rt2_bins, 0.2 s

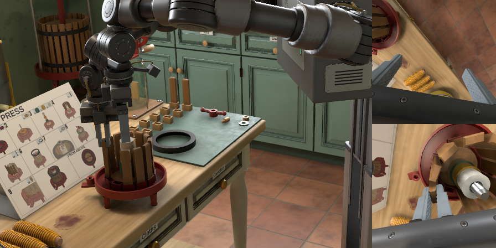R 663 -116 179, 0 0 -100, -99 10 0, 11. L 594 152 331, 0 0 -100, 0 100 0, 110. Base. Camera 573 1552 916, -8 -92 -39, -99 12 -6

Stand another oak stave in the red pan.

0 128 128 124 128 128 128 176 128 128 128 128 128 128 0 128 128 128
